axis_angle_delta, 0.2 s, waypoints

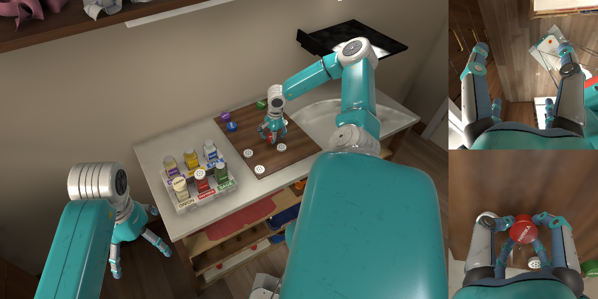R 306 -550 787, 0 -1 -100, 32 -95 0, 39, tips 0 -26 122, 27 0 123, 0 27 123, -26 0 123. L 445 126 1088, 0 0 -100, 0 -100 0, 126, tips 0 73 123, 73 0 123, 0 -73 123, -73 0 123. Base. Camera 153 285 1659, 28 -60 -75, -93 -36 -5

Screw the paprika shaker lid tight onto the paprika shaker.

right position: 0.1 0.2 1.2; gripper: 2.5; thumb: 0.0 2.1 -1.1; index: -3.1 0.0 -1.7; middle: 0.0 -3.1 -1.6; ring: 3.1 0.0 -1.8
base: 0.0 0.0 0.0
